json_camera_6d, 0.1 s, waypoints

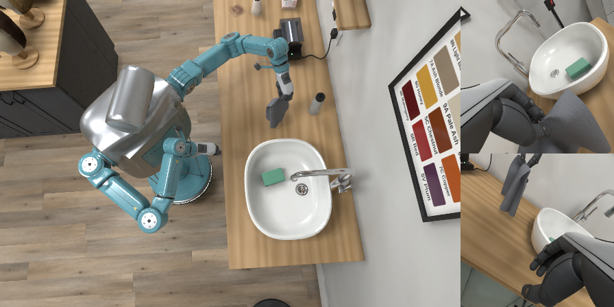R -91 -9 1278, 6 16 98, 100 -1 -6, 25, tips 15 26 124, 21 66 125, 4 67 125. L 227 -243 1259, 6 32 95, -49 -82 31, 0, tips 17 -35 124, 21 -50 126, 5 -49 126. Camera 2260, -4 -30 -95
{"right": {"position": [-0.091, -0.009, 1.278], "rotation": [0.005, -0.986, 0.164, 0.998, -0.006, -0.062], "gripper": 0.025, "thumb": [0.015, 0.026, 0.124], "index": [0.021, 0.066, 0.125], "middle": [0.004, 0.067, 0.125]}, "left": {"position": [0.227, -0.243, 1.259], "rotation": [-0.871, 0.480, -0.108, -0.488, -0.817, 0.307], "gripper": 0.000, "thumb": [0.017, -0.035, 0.124], "index": [0.021, -0.050, 0.126], "middle": [0.005, -0.049, 0.126]}}

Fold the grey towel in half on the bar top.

{"right": {"position": [-0.091, -0.009, 1.278], "rotation": [0.006, -0.987, 0.161, 0.998, -0.005, -0.064], "gripper": 0.025, "thumb": [0.015, 0.026, 0.124], "index": [0.021, 0.067, 0.125], "middle": [0.004, 0.067, 0.125]}, "left": {"position": [0.239, -0.240, 1.258], "rotation": [-0.766, 0.625, -0.150, -0.639, -0.716, 0.281], "gripper": 0.000, "thumb": [0.020, -0.074, 0.105], "index": [0.018, -0.024, 0.112], "middle": [0.005, -0.036, 0.118]}}
